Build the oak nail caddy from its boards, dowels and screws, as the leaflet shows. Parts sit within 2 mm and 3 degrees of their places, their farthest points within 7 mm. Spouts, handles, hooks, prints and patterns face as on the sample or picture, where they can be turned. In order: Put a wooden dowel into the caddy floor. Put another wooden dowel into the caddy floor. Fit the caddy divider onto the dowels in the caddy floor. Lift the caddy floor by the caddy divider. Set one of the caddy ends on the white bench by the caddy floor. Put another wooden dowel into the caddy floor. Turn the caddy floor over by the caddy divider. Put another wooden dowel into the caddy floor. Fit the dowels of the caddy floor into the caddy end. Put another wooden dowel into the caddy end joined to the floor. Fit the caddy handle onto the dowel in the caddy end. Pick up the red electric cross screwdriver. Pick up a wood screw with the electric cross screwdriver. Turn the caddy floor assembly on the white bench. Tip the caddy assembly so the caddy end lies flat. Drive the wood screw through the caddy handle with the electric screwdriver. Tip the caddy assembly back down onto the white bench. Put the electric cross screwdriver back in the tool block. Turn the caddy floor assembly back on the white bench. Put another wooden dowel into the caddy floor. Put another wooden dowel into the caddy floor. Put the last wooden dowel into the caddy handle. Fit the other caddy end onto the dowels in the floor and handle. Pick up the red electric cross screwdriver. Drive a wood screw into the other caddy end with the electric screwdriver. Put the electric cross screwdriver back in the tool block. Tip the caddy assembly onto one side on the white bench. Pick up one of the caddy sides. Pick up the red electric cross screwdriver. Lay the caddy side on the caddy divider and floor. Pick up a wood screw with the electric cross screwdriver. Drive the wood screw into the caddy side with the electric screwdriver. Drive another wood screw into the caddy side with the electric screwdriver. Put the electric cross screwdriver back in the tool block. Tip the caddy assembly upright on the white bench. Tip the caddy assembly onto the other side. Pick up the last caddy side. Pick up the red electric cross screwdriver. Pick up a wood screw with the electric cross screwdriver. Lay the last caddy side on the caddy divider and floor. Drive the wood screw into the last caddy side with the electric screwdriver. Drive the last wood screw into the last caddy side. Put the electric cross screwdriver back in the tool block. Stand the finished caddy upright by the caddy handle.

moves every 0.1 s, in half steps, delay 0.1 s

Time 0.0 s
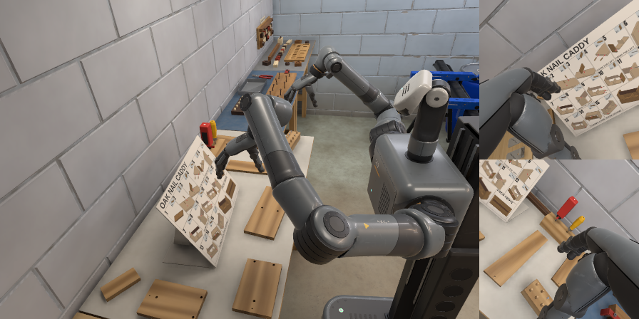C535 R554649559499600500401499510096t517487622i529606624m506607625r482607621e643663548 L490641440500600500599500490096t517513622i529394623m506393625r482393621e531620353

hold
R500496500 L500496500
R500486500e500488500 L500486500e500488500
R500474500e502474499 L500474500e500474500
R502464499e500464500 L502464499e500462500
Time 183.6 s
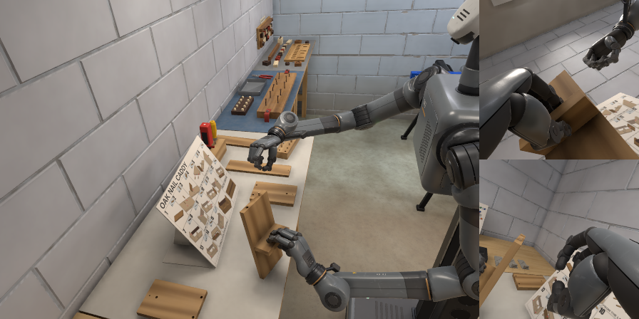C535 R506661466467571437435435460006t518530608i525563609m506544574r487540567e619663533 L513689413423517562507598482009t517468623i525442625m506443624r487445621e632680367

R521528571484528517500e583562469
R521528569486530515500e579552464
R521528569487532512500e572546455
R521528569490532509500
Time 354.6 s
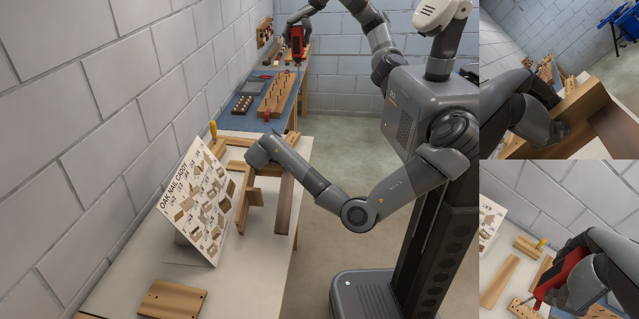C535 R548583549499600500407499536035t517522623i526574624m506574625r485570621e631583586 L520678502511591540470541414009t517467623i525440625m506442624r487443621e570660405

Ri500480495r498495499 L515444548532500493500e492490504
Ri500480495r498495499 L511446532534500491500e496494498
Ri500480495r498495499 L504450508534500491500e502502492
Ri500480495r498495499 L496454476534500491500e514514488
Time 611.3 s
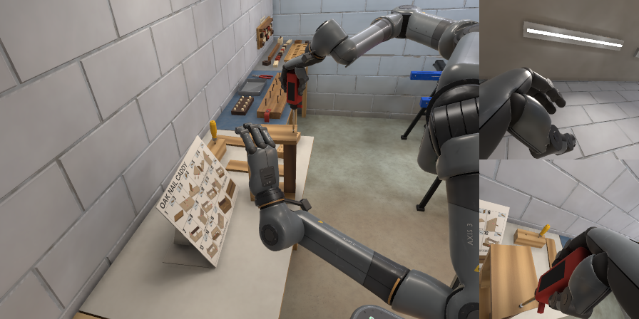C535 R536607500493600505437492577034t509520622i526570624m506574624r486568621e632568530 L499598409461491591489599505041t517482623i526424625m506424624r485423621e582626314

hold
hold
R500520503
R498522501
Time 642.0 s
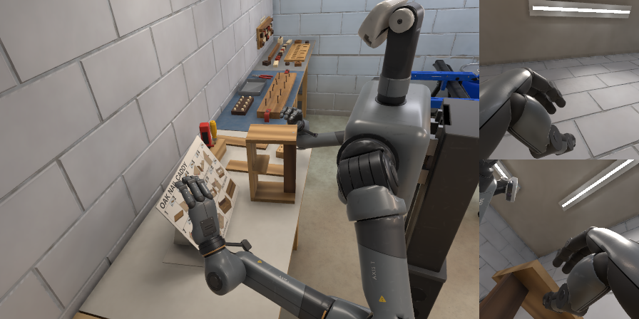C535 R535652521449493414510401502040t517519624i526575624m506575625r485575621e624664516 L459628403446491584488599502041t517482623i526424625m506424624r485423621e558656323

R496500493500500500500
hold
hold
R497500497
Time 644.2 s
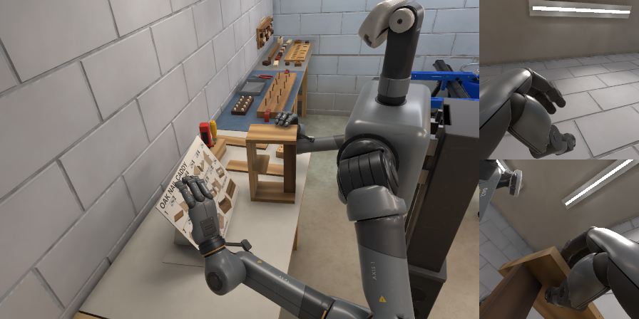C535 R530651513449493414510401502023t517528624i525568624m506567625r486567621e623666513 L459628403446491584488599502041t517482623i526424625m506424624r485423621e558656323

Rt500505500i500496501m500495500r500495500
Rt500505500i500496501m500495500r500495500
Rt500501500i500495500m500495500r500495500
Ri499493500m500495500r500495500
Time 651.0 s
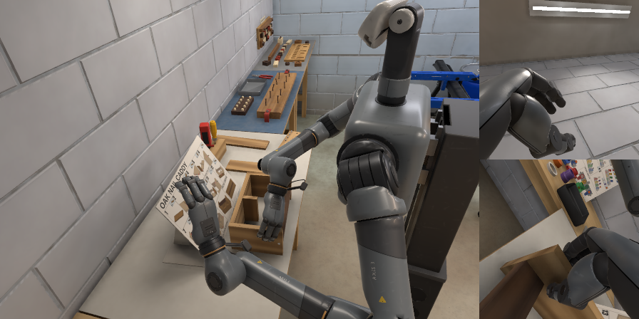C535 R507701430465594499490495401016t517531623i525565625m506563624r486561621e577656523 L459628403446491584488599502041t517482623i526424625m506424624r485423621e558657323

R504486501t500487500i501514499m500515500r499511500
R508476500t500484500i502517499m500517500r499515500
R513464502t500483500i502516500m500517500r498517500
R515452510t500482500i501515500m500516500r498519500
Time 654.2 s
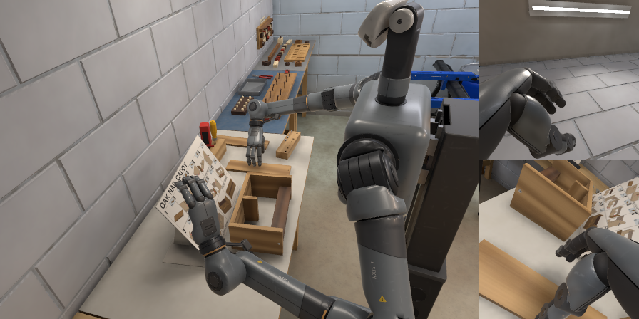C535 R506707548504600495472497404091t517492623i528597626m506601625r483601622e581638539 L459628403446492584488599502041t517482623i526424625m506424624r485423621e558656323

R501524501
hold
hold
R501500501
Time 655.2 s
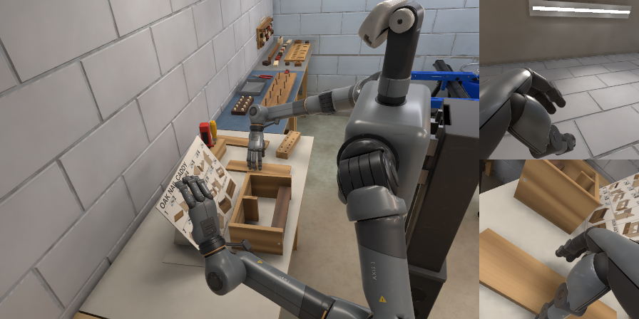C535 R506711549504600496471498404091t517492623i528597626m506601625r483601622e579640537 L459628403446491584488599502041t517482623i526424625m506424624r485423621e558656323

R500530503
R500530503
R501524501
R501518499
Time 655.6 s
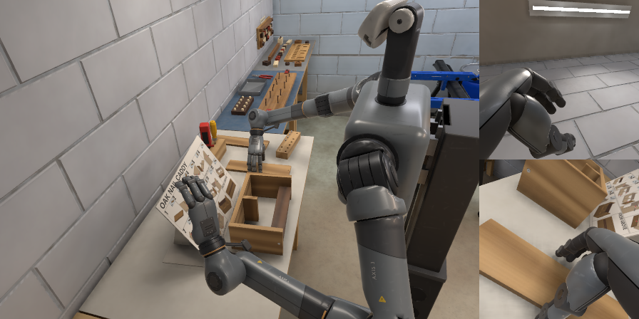C535 R506717550505600496471498404091t517492623i528597626m506601625r483601622e576641535 L459628403446491584488599502041t517482623i526424625m506424624r485423621e558656323

R501512499
hold
hold
R500504500
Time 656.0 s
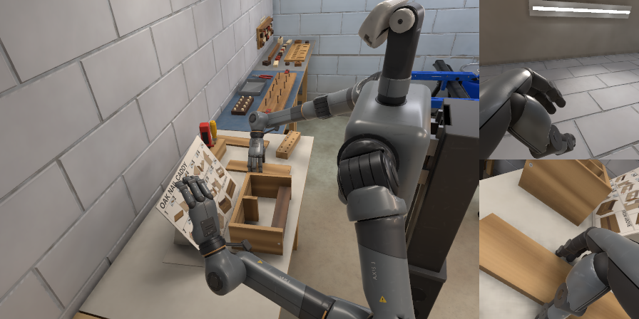C535 R506720550505600496471497404091t517492623i528597626m506602624r483601622e574642534 L459628402446491584488599502041t517482623i526424625m506424624r485423621e558656323

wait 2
Rt500506500i500500498m500495500r500496500 Lt500506500i501494500m500494500r500495500
Lt500511500i501489500m500489500r499490500
Ri500500499 Lt500516500i501484500m500484500r499485500
Rt500505500i500497499m500494500r500496500 Lt500518500i502483500m500483500r499484500
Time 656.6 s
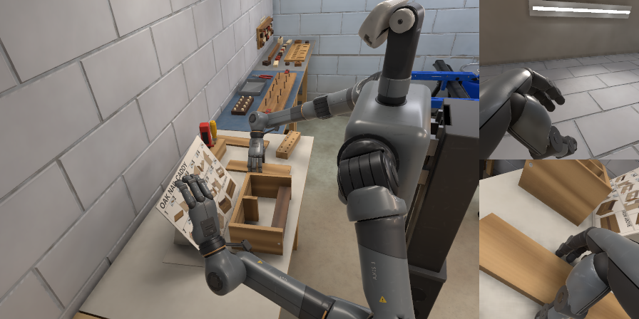C535 R506720549505600496472497404085t517496623i528596625m506600624r483598621e574642534 L459628402446491584488599503056t517489624i527417625m506417624r484417621e558656323

R501504501t500506500i499495500 Lt500518499i501486500m500482500r498483500
Rt500507500m500494500r500496500 Li501491500m500488500r499488500
Rt500507500i499495500m500494501r500496500 Li501494499
Rt500507500i499494500m500494501
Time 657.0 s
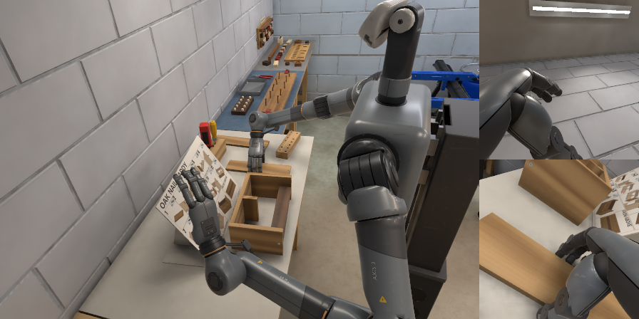C535 R506720550505600496471498404077t517500623i528593625m506595624r483594621e574642534 L459628402446491584488599503094t516509623i529399625m506397625r482398621e558656323

Rt500507500i500499500m500494500r500496500
Rt500502500r500496500 Li500499500
Rm500495500r500496500
Rt500503501i500498501m500499501r500501500
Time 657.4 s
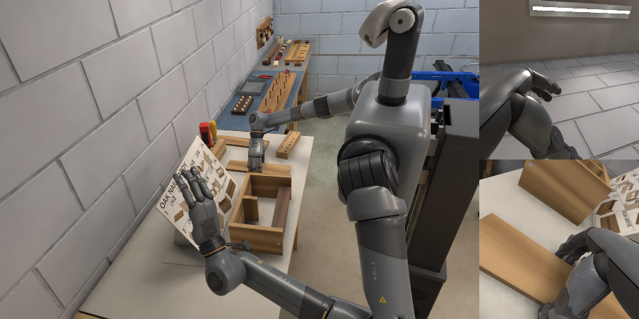C535 R506720549505600496472498404073t517502623i528592625m506592624r483591621e574642534 L459628402446491584488599503096t516510623i529396624m506397624r482397621e558656323

Rt500514501i499493501m500497501r500499500
Rt501524499i499487500m500494500r500498500
Rt501531497i499484499m500491499r500497500
Rr500496500
Rt502529497
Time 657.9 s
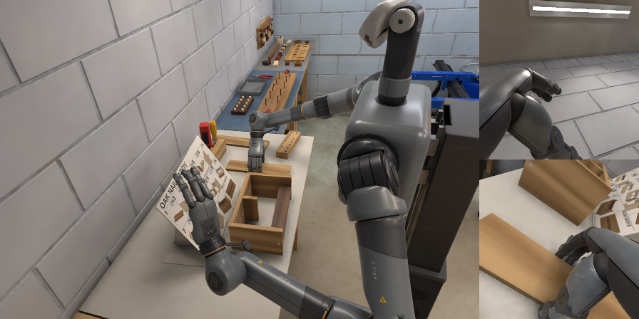C535 R506719550505600497471498404069t516505623i528590625m506591624r483591621e574642534 L459628402446491584488599503096t516510623i529397624m506397624r482397621e558656323

Rm500492500
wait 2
L500500503499500501500
L501500504499500504500
L504502507497500508500
L508504511494498517500
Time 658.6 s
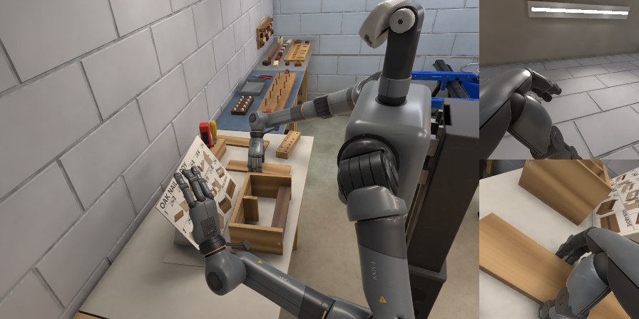C535 R506719550505600497471498404069t517505624i528590625m506591624r483591621e574642534 L460628403446491584486599502096t516510623i529397624m506397624r482397621e557657323

L511504517491498525500
L514506520490498530500
L515506521487498532500
R501502499 L515506524488500534500
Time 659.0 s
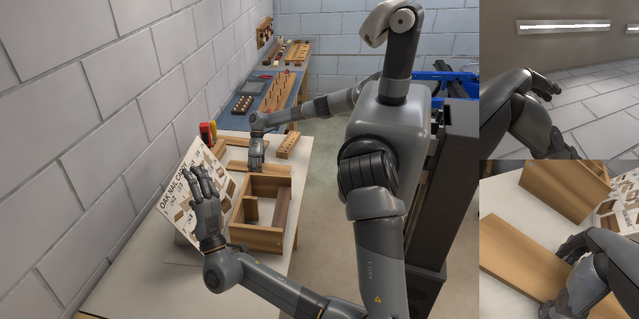C535 R506719550505600497471498404069t517505624i528590625m506591624r483591621e574642534 L463629406447486583467594494096t516510623i529397624m506397624r482397621e554657323

R501496499 L515508524488500534500
R500490500 L517506523488498534500
R500476500 L517504520488498534500
R501460499 L517504520488498534500
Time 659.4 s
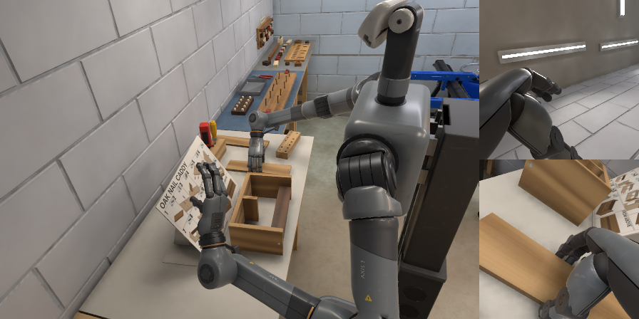C535 R506718550505600496471498404069t517505624i528590625m506591624r483591621e576641535 L466631412450480584444582486096t516510623i529397624m506397624r482397621e549657324

R500444497496502499500 L517506520487498532500
R497430494492502497500 L518506522487498532500
R494418491489504497500 L518504522488500534500
R492410486483504494500 L515504521488500534500
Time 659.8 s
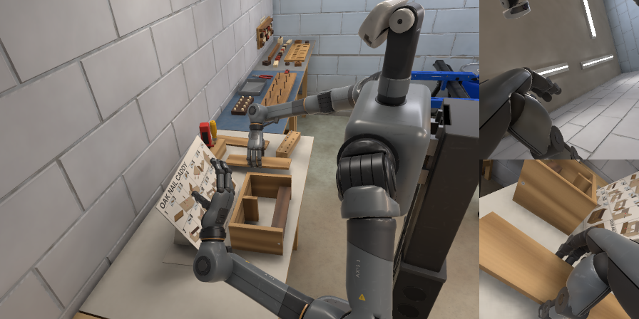C535 R506707549506600494471496405069t517505624i528590624m506591624r483591621e579638538 L470631416453477585428565478096t516510623i529397624m506397624r482397621e547657324

R492402483479504493500 L515504521487498535500
R493398481479506493500 L517506520487498532500
R492398480478506491500 L517504520487498532500
R493400481478506491500 L517504520488498534500
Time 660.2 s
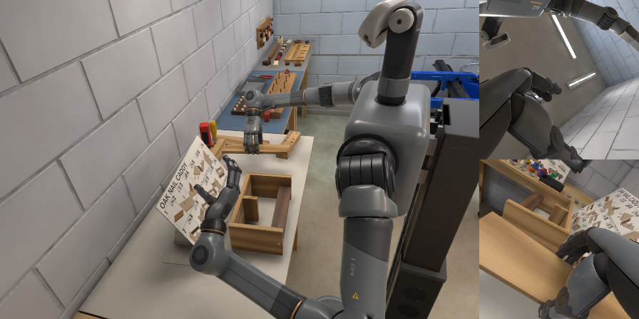C535 R505687545510597480467484407069t517505624i528590624m506591624r483591621e580633541 L473633421459474587414542472096t516510623i529397624m506397624r482397621e543656324

R492400480478506491500 L517504520488498534500
R492400480476506493500 L517504520488498534500
R492400480476506493500 L517504520488498534500
R492400480478506491500e490488498 L518504522487500532500
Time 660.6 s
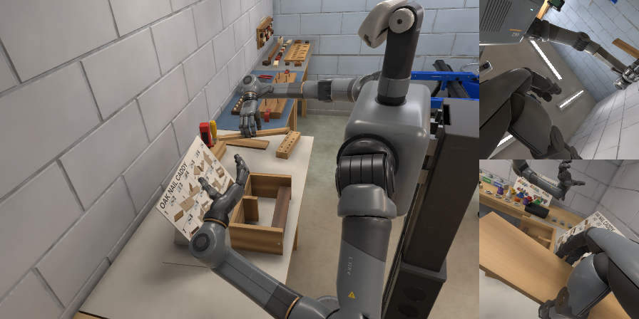C535 R503661539516591460461469413069t517505624i528590624m506591624r483591621e578628543 L477634426465471589406513467096t516510623i529397624m506397624r482397621e540654323

R492400480479506493500e490490498 L517504523487498532500
R492400480479506493500e490490498 L515504521488498534500
R492406477478506491500e492492497 L517504520488498534500
R491412470476506493500e493494498 L517504520488498534500
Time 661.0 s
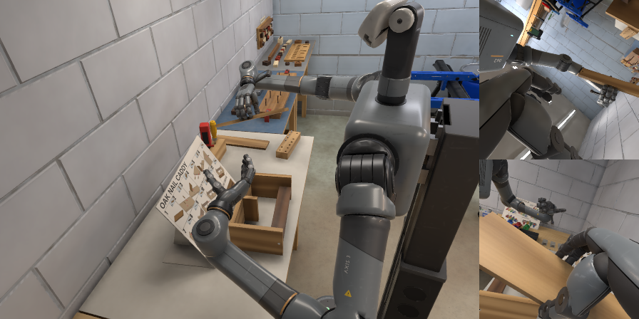C535 R502642535518583448455460420069t517505624i528590624m506591624r483591621e576626543 L481634431470472591407489466096t516510623i529397624m506397624r482397621e537652322

R487430457476506493500 L517502520488498534500
R481454440476506493500 L518502522487498532500
R477478422478506491500 L517504520485498534500
R473494409478506491500 L517504520488498534500
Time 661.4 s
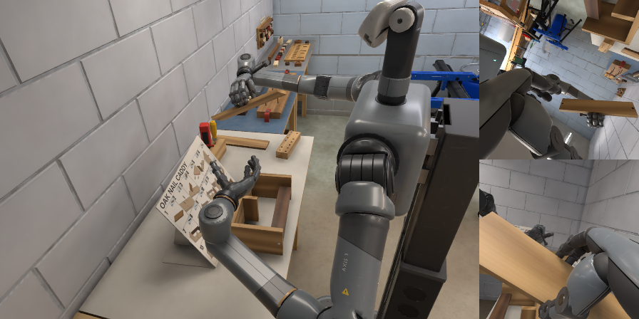C535 R499626525521571433449449430069t516505624i528590624m506591624r483591621e575627542 L485635436476473593414462467096t516510623i529397624m506397624r482397621e535649320

R472502405476506493500 L517502520488500531500
R471502403477508494500 L514502517488500528500
R472504402477508494500 L513502513491498522500
R472504402476506493500 L508502509494498514500
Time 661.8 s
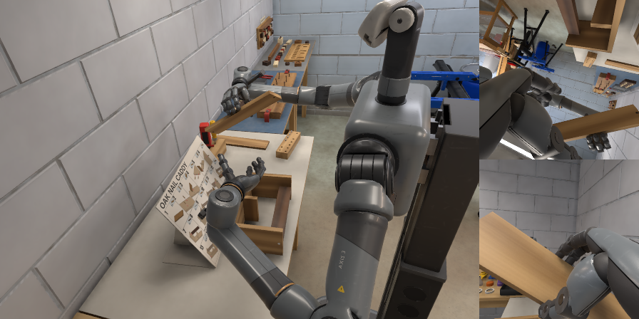C535 R492625502521556420442441444069t516505624i528590624m506591624r483591621e575638537 L488636441481477596427438471096t516510623i529397624m506397624r482397621e531645319

R472508402478506491500 L506500503498500507500
R472512402479508493500e489552460
R472522405477508494500 L500500500500500500500
R473534409477508494500
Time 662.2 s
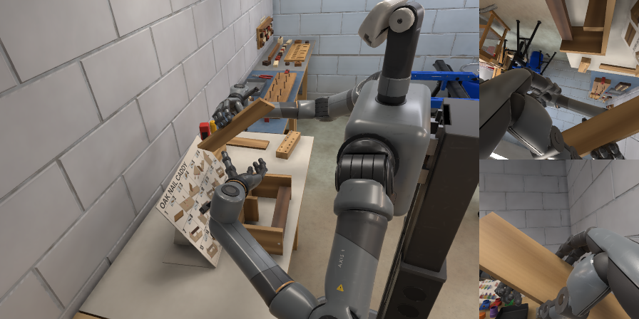C535 R487626483521542412437437455069t516505624i528590624m506591624r483591621e574646531 L489636441482477596431434471096t516510623i529397624m506397624r482397621e531644318

R477542416479506493500
R480542428480506494500
R485536445485504495500
R491526464492502497500
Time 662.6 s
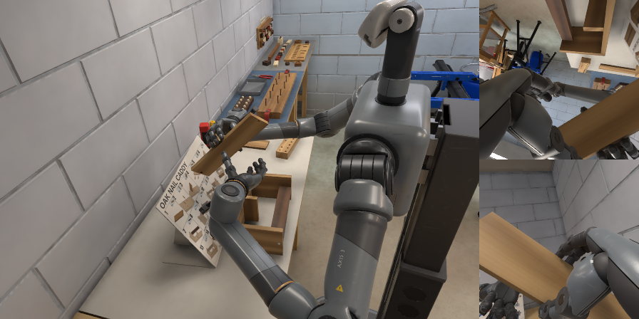C535 R481635463518524405431434470069t516505624i528590624m506591624r483591621e572658518 L489636441482478596431434471096t516510623i529397624m506397624r482397621e531644318

R496514482496502499500
hold
Rt503529497i499484500
hold
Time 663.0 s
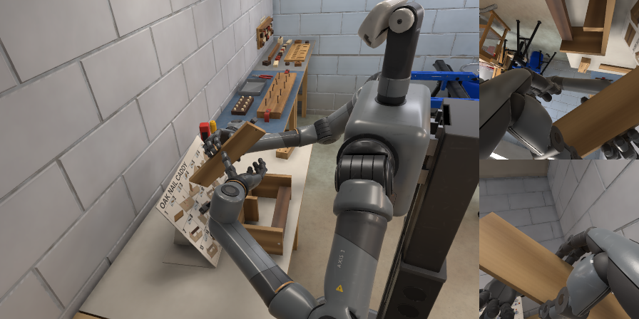C535 R480638459518521404430434473069t516505624i528590624m506591624r483591621e572659517 L489636441482478596431434471096t516510623i529397624m506397624r482397621e531644318

hold
E508500
E530500
E555500
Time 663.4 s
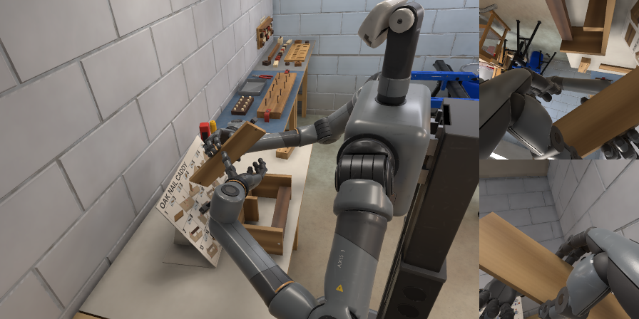C535 R480638459517521404430434473069t517505624i528590625m506591624r483591621e572659517 L489636441482478596431434471096t516510623i529397624m506397624r482397621e531644319

E569500
E560500
hold
hold
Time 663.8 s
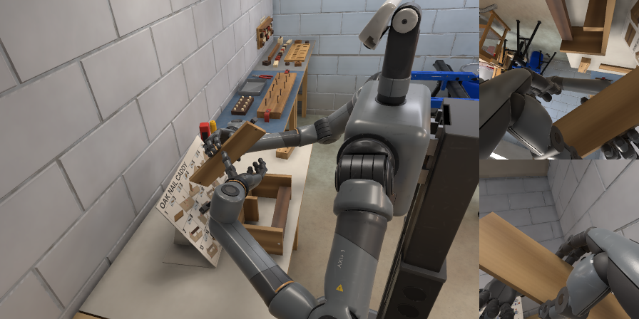C535 R480638459517521404430434473069t517505624i528590625m506591624r483591621e572659517 L489636441482478596431434471096t516510623i529397624m506397624r482397621e531644319

hold
hold
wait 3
L499498503
L497498508499500498500
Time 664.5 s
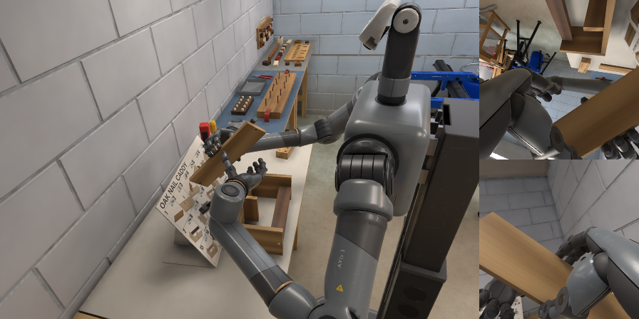C535 R480638459517521404430434473069t517505624i528590625m506591624r483591621e572659517 L489636441482478596431434471096t516510623i529397624m506397624r482397621e531644319

L495498516497500499500
L492496524497502499500
L491494531
L490492534
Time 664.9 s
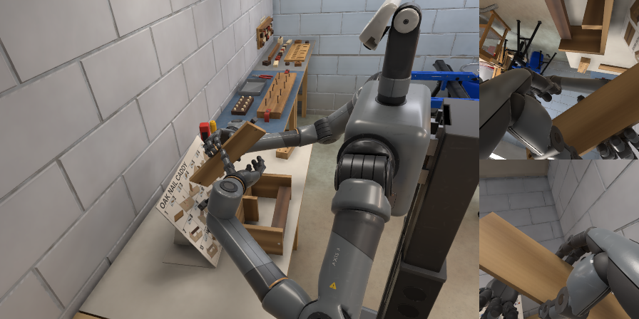C535 R480638459517521404430434473069t517505624i528590625m506591624r483591621e572659517 L488636446483479596430434473096t516510623i529397624m506397624r482397621e524644322

L493494530
L494494525
L499496516
L499498507
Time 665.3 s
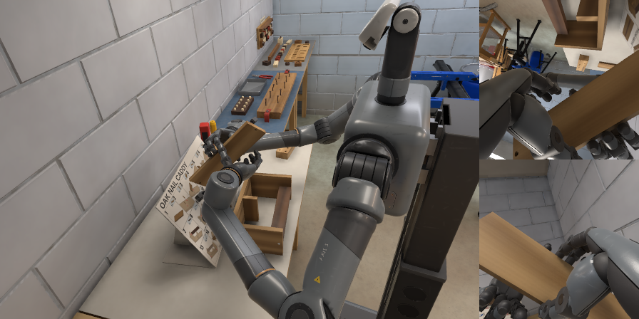C535 R480638459517521404430434473069t517505624i528590625m506591624r483591621e572659517 L486635452483479596430434473096t516510623i529397624m506397624r482397621e520645325

L499500503
hold
hold
Lt500494501i500502500m500503500r500503500
Lt500491501i500505500m500505500r500505500
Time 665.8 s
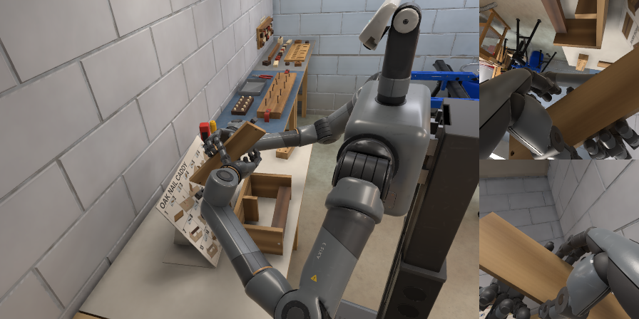C535 R480638459517521404430434473069t517505624i528590625m506591624r483591621e572659517 L486634453483479596430434473095t517509623i529398625m506397624r482397621e519645326

Li500505500m500505500r500505500
Lt500495500i500505500m500505500r500505500
Lt500496500i500505500m500505500r501505500
Lt500495500i500505500m500505500r501506500
Lt500494500i500505500m500505500r501506500
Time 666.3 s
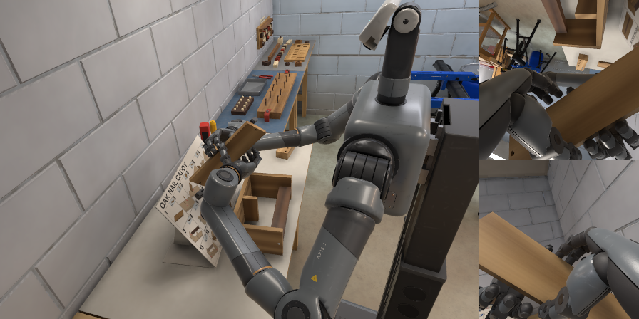C535 R480638459517521404430434473069t517505624i528590625m506591624r483591621e572659517 L486634453483479596430434473078t517499624i528406625m506405624r483405621e519645326

Lt500499500i500505500m500505500r501506500
Li500505500m500505500r500505500
Lt500501500i500499500m500505500r500501500
Lt501487500i500505500m500502500r500501500
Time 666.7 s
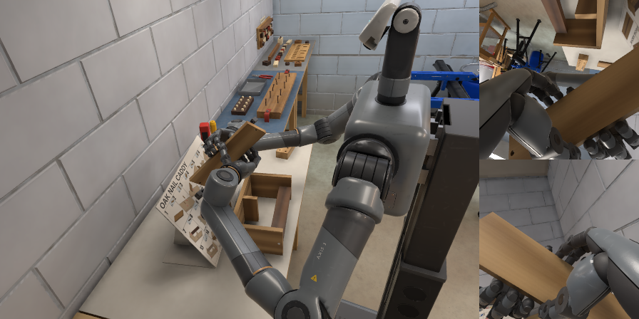C535 R480638459517521404430434473069t517505624i528590625m506591624r483591621e572659517 L486634453483479596430434473073t517499623i528410625m506410624r484411621e519645326

Lt502465497i499517500m500507500r500504500
Lt504446488i498529497m500513498r500507500
Lt505443484i497532496m500517498r501509500
Lt505458486i498525496m500511498r501508500
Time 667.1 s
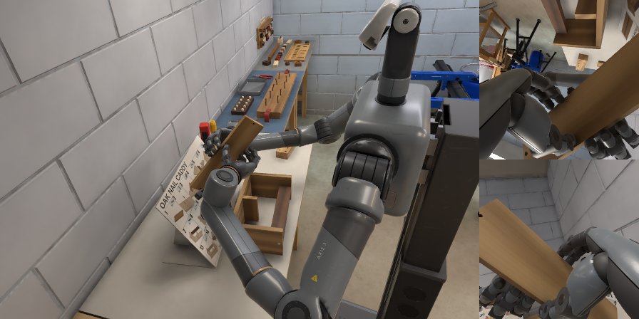C535 R479637459517521404430434473069t517507624i528592624m506593625r484589621e572659517 L486635453483480596429434474016t519455617i526424625m506421623r484417621e519645326

Rt503526497i499480500m500488499r500497500 Lt501490496r500498500
R504504498 L496494500t499505504m500501500
Lt499507505
Lt499504503
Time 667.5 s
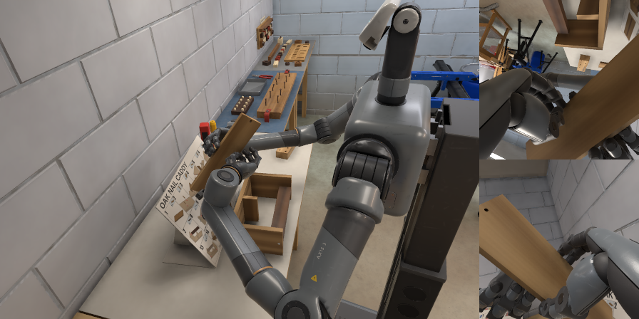C535 R479637459517521404430434473069t518508624i528593624m506593625r484587621e572659517 L486635453483480596429434474005t520447614i526427625m506425623r484415621e519645326

R500498500500500500500r500497500 L500500500500500500500t500499500r500504500
Lr500506500
R503502501 Lr500503500
Lr500496500
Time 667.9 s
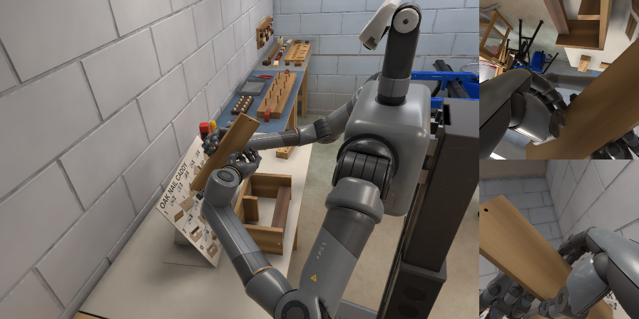C535 R479637459517521404429434474069t518507624i528593624m506593625r484587621e571659517 L487635453484480597429435474002t520447614i526431624m506426623r484419621e518645326

hold
hold
Lr500502500
Lr500507500
Lr500506500
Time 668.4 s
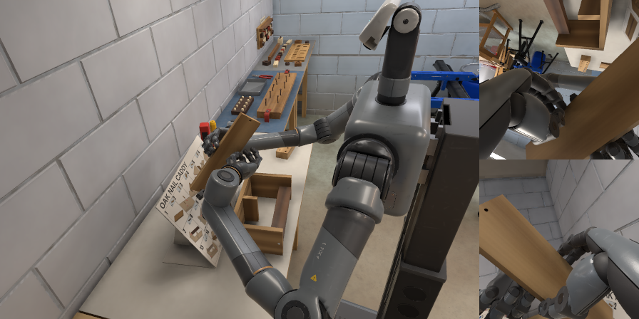C535 R479637459517521404429434474069t518508624i528593624m506593625r484587621e572659517 L487635453484480597429435474002t520447614i526431624m506426623r484415621e519645326

Lr500497500
hold
Rt500525497
Lr500499500
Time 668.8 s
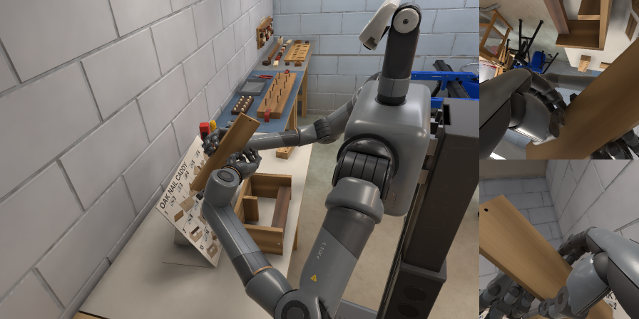C535 R479637459517521404429434474069t518508624i528593624m506593625r484587621e572659517 L487635453484480597429435474002t520446614i526431624m506426623r484416621e519645326

Lr500506500
hold
Lr500501500
Lr500495500
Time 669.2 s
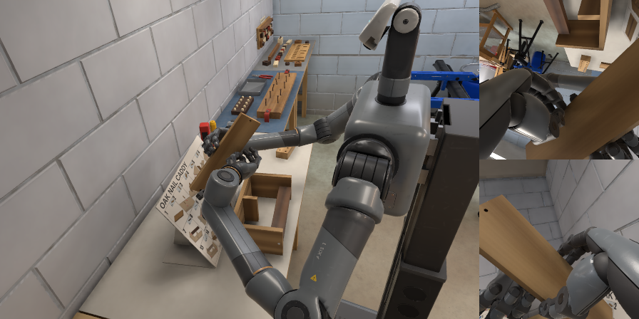C535 R479637459517521404429434474069t517508624i528593624m506593625r484587621e572659517 L487635453484480597429435474002t520446614i526431624m506426623r484420621e519645326

hold
hold
Lr500504500
Lr501507500
Lr500504500
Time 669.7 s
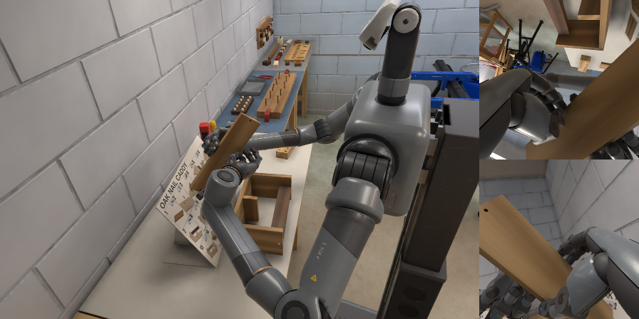C535 R479637459517521404429434474069t517508624i528593624m506593625r484587621e572659517 L487635453484480597429435474002t520446614i526431624m506426623r484415621e519645326

Lr500496500
hold
hold
Lr500501500
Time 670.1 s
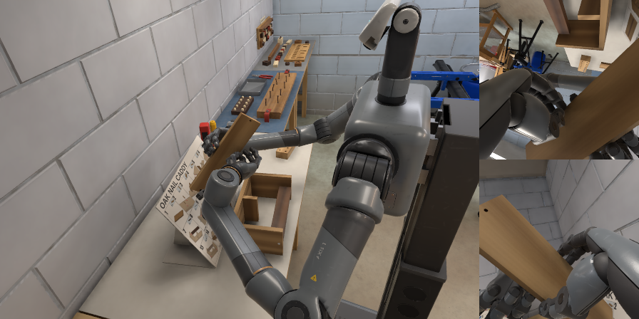C535 R479637459517521404429434474069t517508624i528593624m506593625r484587621e572659517 L487635453484480597429435474002t520446614i526431624m506426623r484415621e519645326

Lr500506500
hold
Lr500498500
hold
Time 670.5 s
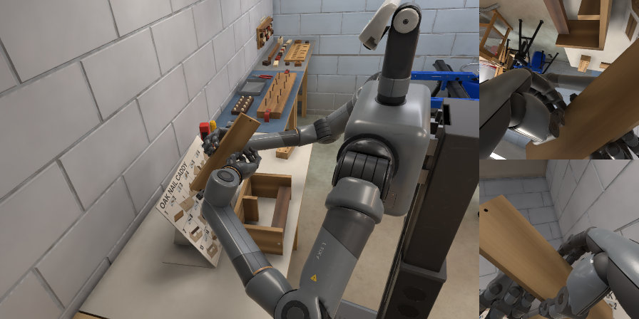C535 R479637459517521404429434474069t517508624i528593624m506593625r484587621e572659517 L487635453484480597429435474002t520446614i526431624m506426623r484419621e519645326

Lt500501500i499510497m500499500
L499496498t498515507i500500501m500492502r499493501
Lt497540512i502479503m500479503r499485501
L502498495t497557508i503466500m500471501r498481500
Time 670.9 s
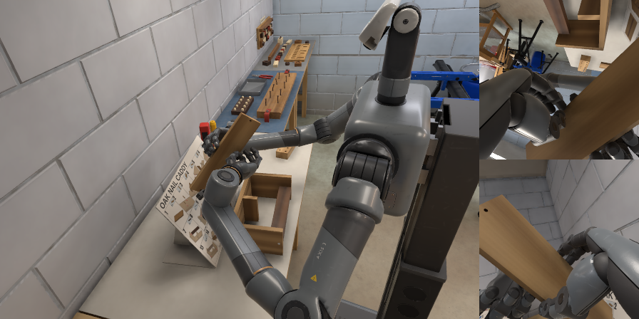C535 R479637459517521404430434473069t516506623i528592625m506592625r484586621e572659517 L487635453483480597429435474023t518461621i526426626m506417625r483409622e519645326

L505502493t499551501i503468498m500477500r499485499
L507504492t500535496
L507504492t500515497
L508502489t500504499
